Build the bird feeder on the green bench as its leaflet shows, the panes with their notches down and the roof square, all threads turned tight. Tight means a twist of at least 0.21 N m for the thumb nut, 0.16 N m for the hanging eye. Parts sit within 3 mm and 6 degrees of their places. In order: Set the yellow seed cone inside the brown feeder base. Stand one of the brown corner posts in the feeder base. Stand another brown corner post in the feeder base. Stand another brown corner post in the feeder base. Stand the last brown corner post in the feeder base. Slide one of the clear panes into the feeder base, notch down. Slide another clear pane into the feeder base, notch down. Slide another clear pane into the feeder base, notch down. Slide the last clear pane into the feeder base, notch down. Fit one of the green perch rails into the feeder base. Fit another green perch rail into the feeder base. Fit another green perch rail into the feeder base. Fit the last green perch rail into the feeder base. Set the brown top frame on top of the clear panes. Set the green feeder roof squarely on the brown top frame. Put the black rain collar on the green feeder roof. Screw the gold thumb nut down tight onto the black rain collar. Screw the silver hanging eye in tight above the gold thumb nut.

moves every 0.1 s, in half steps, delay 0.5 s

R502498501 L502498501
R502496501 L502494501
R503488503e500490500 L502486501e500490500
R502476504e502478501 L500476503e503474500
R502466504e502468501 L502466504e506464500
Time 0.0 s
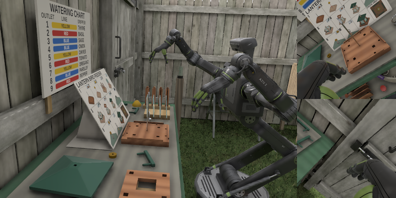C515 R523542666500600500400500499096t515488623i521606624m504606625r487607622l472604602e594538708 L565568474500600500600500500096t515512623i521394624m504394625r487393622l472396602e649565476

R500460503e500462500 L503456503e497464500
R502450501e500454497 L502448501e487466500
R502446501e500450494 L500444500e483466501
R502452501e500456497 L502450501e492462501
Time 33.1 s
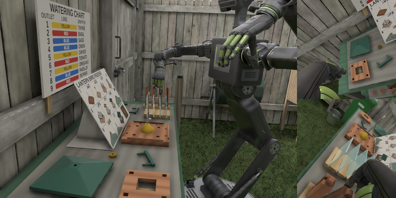C515 R525579598502600500492500400007t515530624i516561625m507544564r490541557l478541552e558522689 L569515420501600500597499525096t515512623i521394624m504394625r487393622l472396602e650512443

R502482501
hold
hold
hold
hold
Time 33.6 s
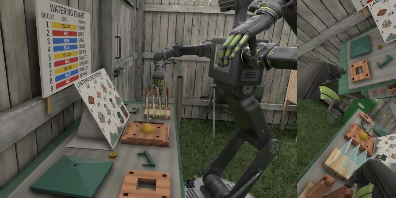C515 R525577599502600500492500400008t515530624i516561625m507545563r490542556l478542551e558521690 L569515420501600500597499525096t515512623i521394624m504394625r487393622l472396602e650512443

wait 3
R502466501
R503430500
R502406494
R501398483e479470488
R499410455e459468465
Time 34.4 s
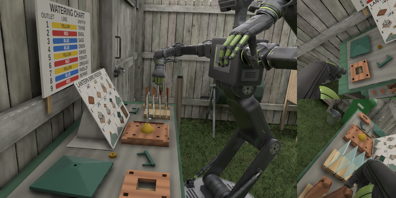C515 R525576599501600500492500400008t515530624i516561625m507545563r490542556l478542551e558521690 L569515420501600500597499525096t515512623i521394624m504394625r487393622l472396602e650512443

R498430428
R495458407
R494482398
R496494392
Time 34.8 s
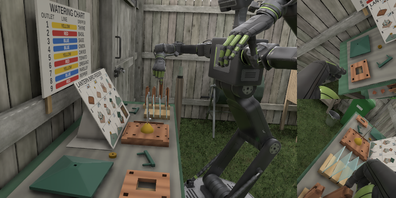C515 R525560597501600500492500400008t515530624i516561625m507545563r490542556l478542551e556516688 L569515420501600500597499525096t515512623i521394624m504394625r487393622l472396602e650512443

R496498392e445486407
R496498392
R495496394
R495498394
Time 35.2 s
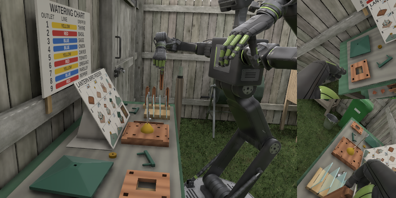C515 R524548580501600501492501400008t515530624i516561625m507545563r490542556l478542551e542512673 L569515420501600500597499525096t515512623i521394624m504394625r487393622l472396602e650512443

R495498394
R495498394e484492395
R493498393e492490394
R494500396e499496392
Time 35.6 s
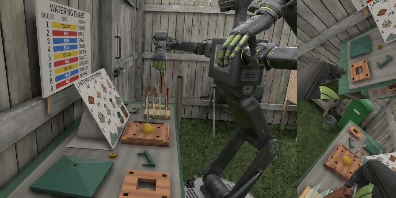C515 R522548556501600502492502400008t515530624i516561625m507545563r490542556l478542551e531510652 L569515420501600500597499525096t515512623i521394624m504394625r487393622l472396602e650512443

R494506396e507500391
R494526404
R494552417
R495578444
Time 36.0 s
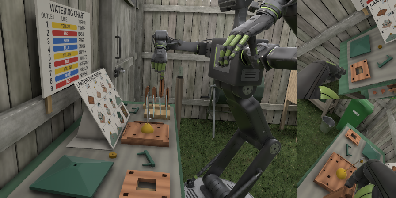C515 R521547532501600502492502400008t515530624i516561625m507545563r490542556l478542551e527508628 L569515420501600500597499525096t515512623i521394624m504394625r487393622l472396602e650512443

R498594472
R498586493
R500566503e504534495
R500534506e503514497 Le500498500
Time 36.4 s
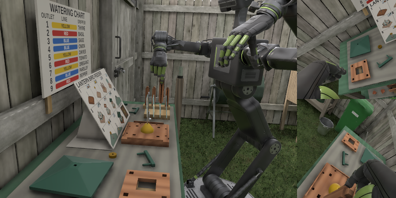C515 R520552510501600502492502400008t515530624i516561625m507545563r490542556l478542551e529511607 L569515420501600500597499525096t515512623i521394624m504394625r487393622l472396602e649512443

R502510504
R500500503
hold
R500498503
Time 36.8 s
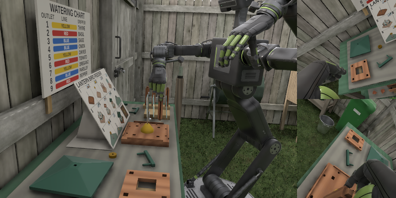C515 R519570503501600501492501400008t515530624i516561625m507545563r490542556l478542551e530521603 L569515420500600500597499525096t515512623i521394624m504394625r487393622l472396602e650512443

R502506504499500502500
R500512506
R499510504
R500502503
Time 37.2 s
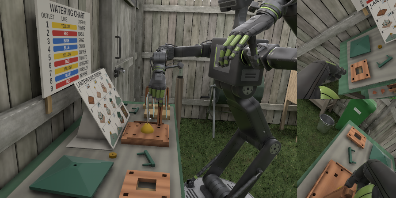C515 R519573504500600501492501400008t515530624i516561625m507545563r490542556l478542551e530521603 L569515420501600500597499525096t515512623i521394624m504394625r487393622l472396602e650512443

hold
hold
hold
hold
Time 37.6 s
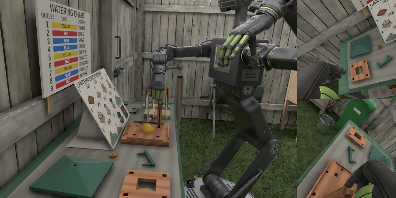C515 R518575504500600500492500400008t515530624i516561625m507545563r490542556l478542551e530523603 L569515420501600500597499525096t515512623i521394624m504394625r487393622l472396602e650512443

hold
R502496504
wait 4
R503502503502498501500
R503506503
R502510504500500500500
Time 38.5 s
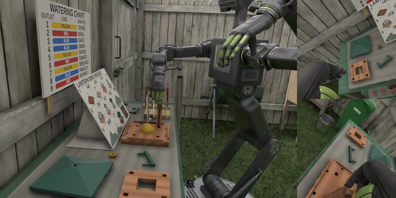C515 R518575504500600500492500400008t515530624i516561625m507545563r490542556l478542551e530522604 L569515420501600500597499525096t515512623i521394624m504394625r487393622l472396602e650512443

hold
R500500503
hold
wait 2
R503504503
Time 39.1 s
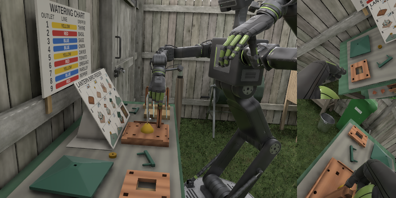C515 R519577504500600501493501400008t515530624i516561625m507545563r490542556l478542551e531523603 L569515420501600500597499525096t515512623i521394624m504394625r487393622l472396602e650512443

R503510503500502503500t502514496i502487496r500501500
R503508503t501505499i501496499
Rt500499500i500501500r500499500
Rt500497500i500503500r500499500
Rt500495500i500504500
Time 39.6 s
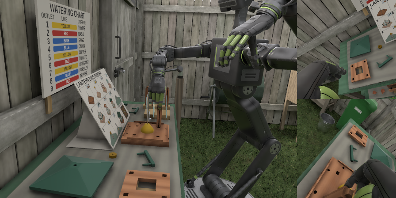C515 R518577504500600501493501400008t515530624i516561625m507545563r490542556l478542551e531524603 L569515420501600500597499525096t515512623i521394624m504394625r487393622l472396602e650512443

Rt500492500i499509500m500500502r500500503l500498503
Rt500495500i499507500m500500506r500499504l500499503
Rt500498500r500499507l501498505
Rm499500506l501499503
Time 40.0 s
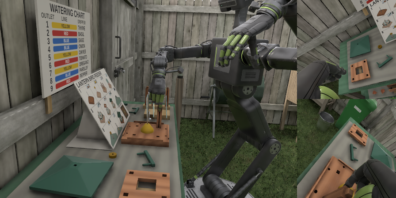C515 R519578504498600501492501400010t515529624i516563626m507545563r490542556l478542551e531524603 L569515420501600500597499525096t515512623i521394624m504394625r487393622l472396602e650512443

Rm499499505r500500504
Rm500500502l500500502
Rm500500502r500500502
Rm500500502l500500502
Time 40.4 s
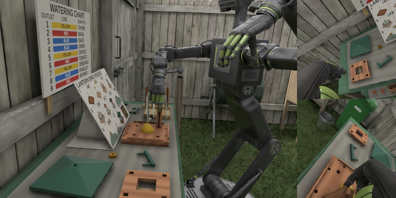C515 R519579504499600501492501400021t515522624i515571626m507545567r490541560l478541554e531524603 L569515420501600500597499525096t515512623i521394624m504394625r487393622l472396602e650512443

hold
Rl501500501
hold
hold
R500474503l500499501
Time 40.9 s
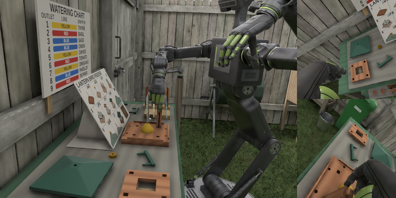C515 R519579504498600501492501400021t515522624i515572626m506544573r490540566l478540558e531524603 L569515420501600500597499525096t515512623i521394624m504394625r487393622l472396602e650512443

R505448504
R516430506
R531428510e495454509
R548426514e495450512
R560430519e497454513
R554444517e499464510
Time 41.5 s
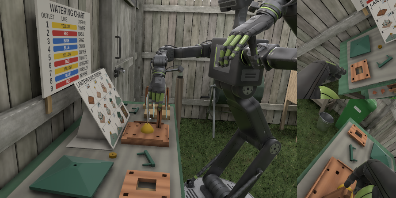C515 R519574504498600501492501400021t515522624i515572626m506544574r490540566l479539559e530522604 L569515420501600500597499525096t515512623i521394624m504394625r487393622l472396602e650512443

R541460513e500474506
R522478508
hold
hold
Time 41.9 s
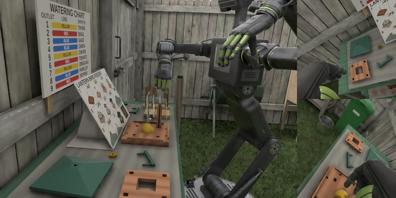C515 R526560506498600501492501400021t515522624i515572626m506544574r490540566l479539560e529514606 L569515420501600500597499525096t515512623i521394624m504394625r487393622l472396602e650512443

hold
B500501500
B502506497
B505515492
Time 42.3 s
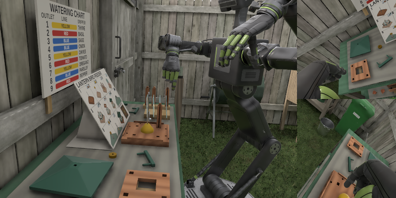C515 R533553508498600501492501400021t515522624i515572626m506544574r490540566l479539560e529508608 L569515420501600500597499525096t515512623i521394624m504394625r487393622l472396602e650512443

B509526486
B512535481
B515542477
B516547475
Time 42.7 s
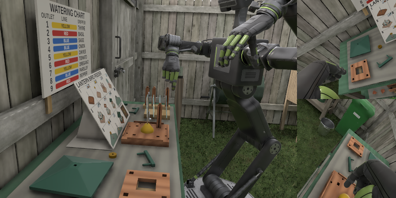C515 R533553508498600501492501400021t515522624i515572626m506544574r490540566l479539560e529508608 L569515420501600500597499525096t515512623i521394624m504394625r487393622l472396602e650512443

B517549474
B516547474
B515543476
B513537480
